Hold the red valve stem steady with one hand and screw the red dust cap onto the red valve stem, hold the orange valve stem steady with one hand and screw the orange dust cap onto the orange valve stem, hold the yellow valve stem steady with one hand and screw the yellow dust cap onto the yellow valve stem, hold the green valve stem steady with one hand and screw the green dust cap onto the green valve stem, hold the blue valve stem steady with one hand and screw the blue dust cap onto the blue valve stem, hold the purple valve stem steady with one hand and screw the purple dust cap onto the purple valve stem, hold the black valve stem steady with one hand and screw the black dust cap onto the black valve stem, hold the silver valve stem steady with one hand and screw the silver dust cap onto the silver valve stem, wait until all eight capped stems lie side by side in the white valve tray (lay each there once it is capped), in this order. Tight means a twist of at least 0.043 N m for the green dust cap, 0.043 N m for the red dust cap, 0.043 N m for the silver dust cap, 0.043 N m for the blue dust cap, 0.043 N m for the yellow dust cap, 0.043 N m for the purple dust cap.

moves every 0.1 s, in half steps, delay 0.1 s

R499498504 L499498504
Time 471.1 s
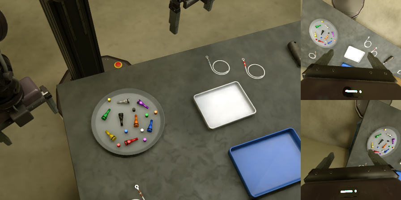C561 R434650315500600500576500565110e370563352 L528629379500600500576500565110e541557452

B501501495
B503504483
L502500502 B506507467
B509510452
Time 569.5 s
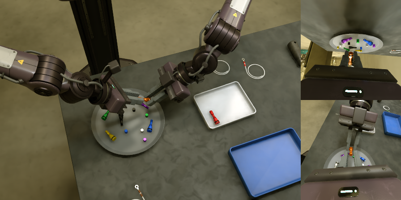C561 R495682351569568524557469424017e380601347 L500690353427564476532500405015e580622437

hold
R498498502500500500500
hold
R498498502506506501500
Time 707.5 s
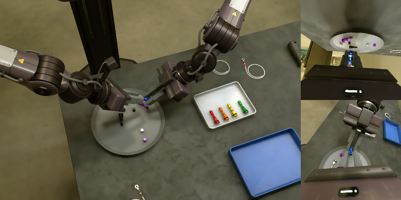C561 R495683352570567524558466426017e380598347 L500689353427564476532500405015e580622437

R498500502500500500500
R500500502
R500500502506506501500
R500498502534534512500
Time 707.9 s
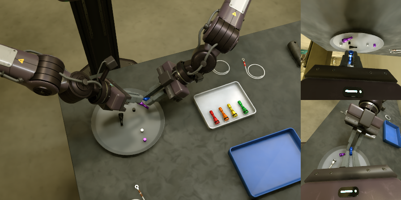C561 R495683352570567524558467426009e380598347 L500689353428564476532500405015e580622437

R498498502565564524500
R498498502579576526500e494526501 Le499502496
R498500502581578526500
R500500502581578526500
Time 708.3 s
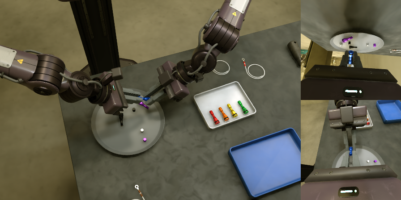C561 R495683352570568524517517403009e378604347 L500689353427564476532500405015e580622437

R500500502581578526500
R500500502581578526500
R500500502580578528500e500524502
R498498502580578528500
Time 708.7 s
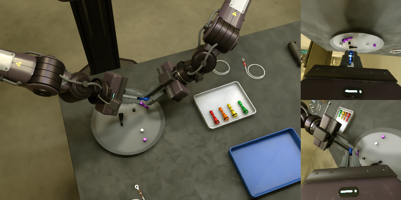C561 R495683352570567524456567440009e376610348 L500689353428565476532500405015e580622437

R500498502581578526500
R499500504581578526500
R499500504580578528500e502522502
R500500502580578528500
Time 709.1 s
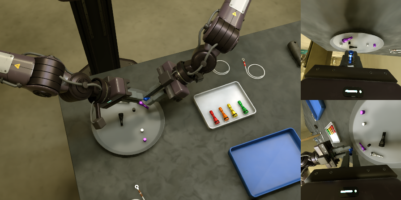C561 R495683352570568524428566522009e375616350 L500689353427564476532500405015e580623437

R500498502581578526500
R500498502581578526500
R498500502581578526500e503522505
R500500502581578526500
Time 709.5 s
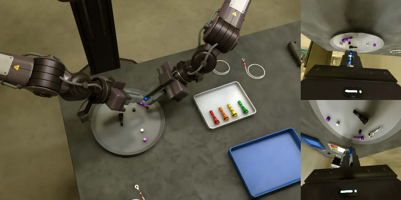C561 R495683352570568524454516587009e374622351 L500689353427564476532500405015e580622437

R500500502581578526500
R500500502581578526500
R500498502583578527500e505522505
R500498502581578526500
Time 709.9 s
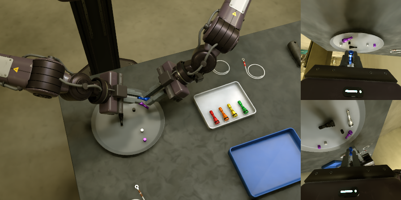C561 R495683352570568524515454588009e374627353 L500689353428564476532500405015e580622437

R500500502581578526500
R499500504581578526500
R500500502575572525514e505518505
R500498502546544514508
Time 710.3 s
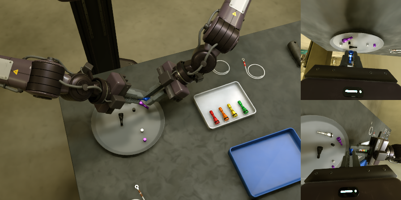C561 R495683352570568524564426523009e374632355 L500689353428564476532500405015e580622437

R500498502515514505500
R500500502502502500500
hold
R498498502
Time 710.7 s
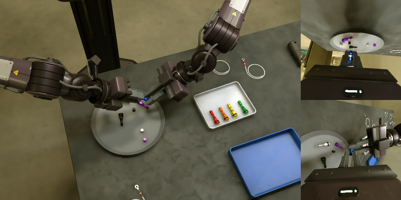C561 R495683352570568524569428504017e375633355 L500689353427564476532500405015e580622437

hold
hold
hold
R498500502466466488500
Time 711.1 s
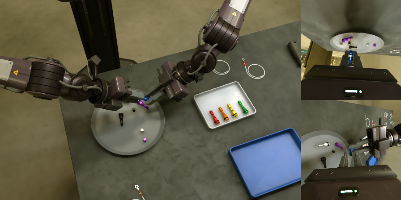C561 R495683352570568524569427504017e374632355 L500689353427564476532500405015e580622437

R498500502431432476500
R498498502419424474500
R500498502419424474500e502472488
R500498502419422474500
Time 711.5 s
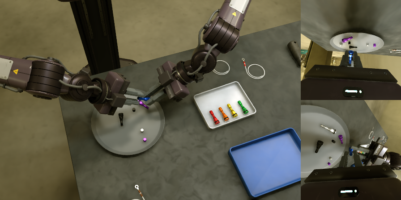C561 R495683352570568524532441574017e374628353 L500689353427564476532500405015e580623437

R498498502420420472500
R498498502420420472500
R498500500418422471500
R498500502417424473500e504472491
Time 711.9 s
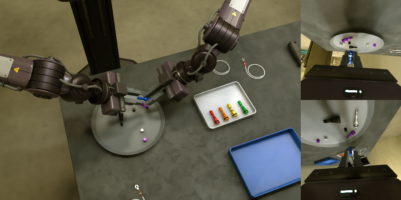C561 R495683352570567525469497595017e374623351 L500689353427564476532500405015e580623437

R500498502419424474500
R500498502420422472500
R498498502420420472500
R498498502419422474500
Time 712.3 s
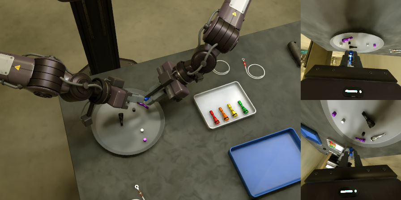C561 R495683352570567525430556545017e375617350 L500689353427564476532500405015e580623437

R500498502418422471500e510472492
R500498502420422472500
R498498502420422472500
R498500502418422471500
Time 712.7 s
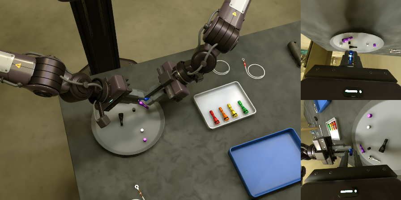C561 R495683352570567525444573461017e376611348 L500689353427564476532500405015e580622437

R497500504419422474500
R500498502419422474500e516468493
R500498502420422472500
R498498502420422472500
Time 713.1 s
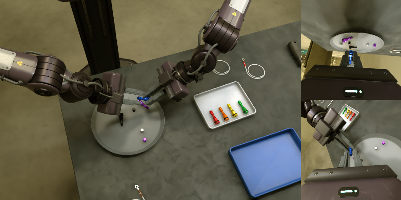C561 R495683352569568524499535406017e378605347 L500689353427564476532500405015e580622437

R498498502420422472500
R500498502420422472500
R498498502425428475483e515470497
R498498502452456483500
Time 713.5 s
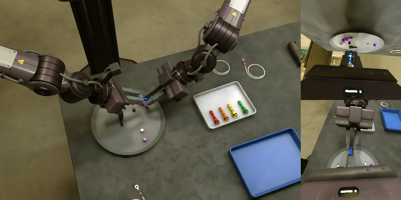C561 R495683352570568524554473420017e380599347 L500689353427564476532500405015e580623437

hold
R498500502498498500500
R498500502506504503500
R498500502536534513500
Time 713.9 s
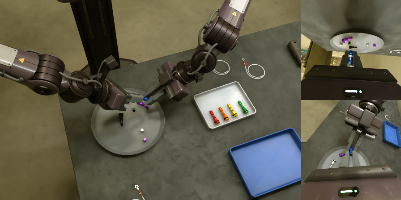C561 R495683352570568524558467425009e381598347 L500689353428564476532500405015e580623437

R500500502567564522500
R498500502579576526500
R498500502578578528500e494526501
R498500502580578528500
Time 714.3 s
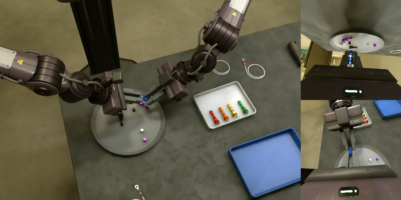C561 R495683352570568524509525404009e378604347 L500689353427564476532500405015e580623437

R500500502581578526500
R499502504581578526500
R500498502581578526500e500526502
R500498502581578526500
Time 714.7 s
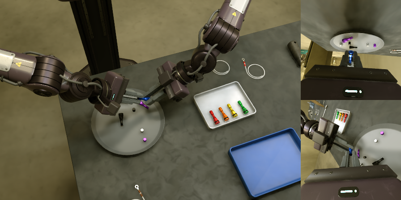C561 R495683352570567524450570449009e376611348 L500689353427564476532500405015e580622437

R499500504580578528500
R499500504583576527500
R499498504581576526500e502522502
R499498504581578526500
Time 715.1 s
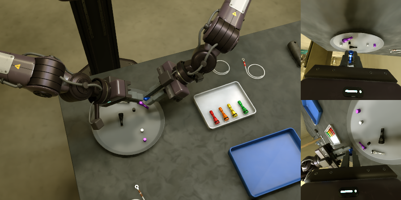C561 R495683352570568524428562532009e375616350 L500689353427564476532500405015e580622437

R499498504581578526500
R499498504583578527500
R500498502583578527500e503522505
R500500502581578526500
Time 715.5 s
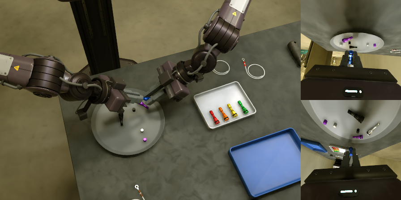C561 R495683352570568524461508592009e374622351 L500689353427564476532500405015e580622437

R500500502581576526500
R500500502583578527500
R500498502581578526500e505522505
R500498502581578526500
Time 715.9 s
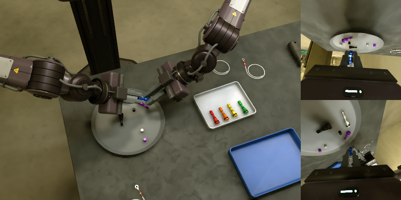C561 R495683352570568524522448582009e374627353 L500689353428564476532500405015e580622437

R500498502581578526500
R500500502580578528500
R500500502575572525514e507520505
R500500502546544514508
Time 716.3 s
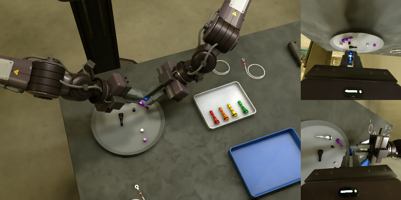C561 R495683352569568524567427514009e375632355 L500689353428564476532500405015e580622437

R500500502515516505500
hold
R498498502
hold
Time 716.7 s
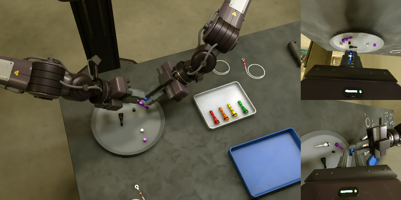C561 R495683352570568524569428504017e375633355 L500689353427564476532500405015e580622437

R498498500494494497500
R500498500466466488500
R500498502435436478500
R498498502421424474500e502474488
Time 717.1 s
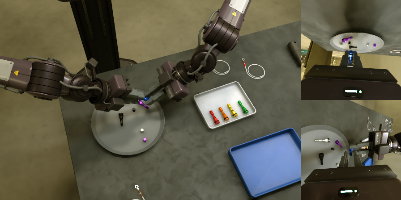C561 R495683352570568524556428540017e375631354 L500689353427564476532500405015e580622437

R498498502420422472500
R498498502420422472500
R498498502418422471500
R500498502418422471500e502472490
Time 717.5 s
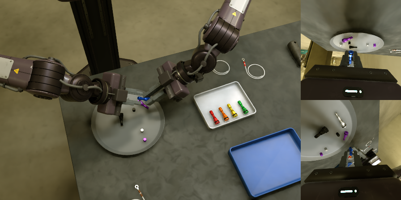C561 R495683352570567524500466594017e374626352 L500689353427564476532500405015e580622437

R500500502419422474500
R498500502417422473500
R498498502418422471500
R498498502420422472500
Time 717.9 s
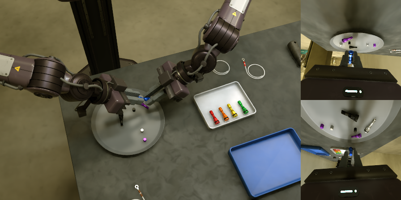C561 R495683352570567524444530578017e374620351 L500689353427564476532500405015e580622437

R498498502419422474500e506468491
R498500502419422474500
R500498502418422471500
R500498502418422471500
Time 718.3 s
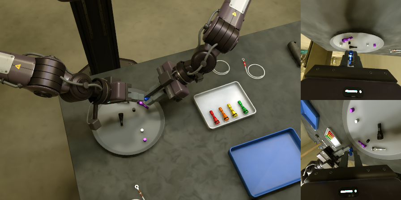C561 R495683352570567524430571503017e375614349 L500689353427564476532500405015e580623437

R498498502419422474500
R497500504419422474500e509472494
R500500502420422472500
R500498502420422472500
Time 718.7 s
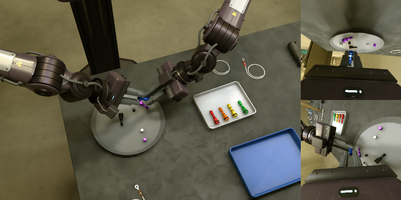C561 R495683352570568524468559426017e377608348 L500689353427564476532500405015e580623437

R498498502420422472500
R498498502420422472500e513470494
R498498502417422473500
R500498502417422473500
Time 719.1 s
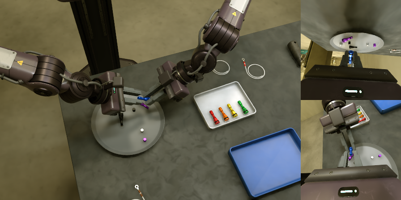C561 R495683352570568524530503405017e379602347 L500689353427564476532500405015e580622437

R500500502420422472500
R498500500420422472500e523466496
R498498500425428475483
R498498502454456486500
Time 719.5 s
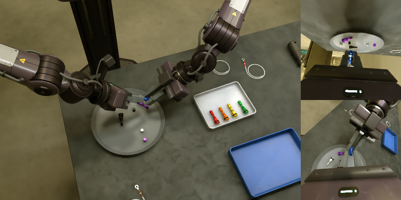C561 R495683352570567524569445453017e383595346 L500689353427564476532500405015e580622437

R497500504485484495500
hold
hold
hold
R500498502
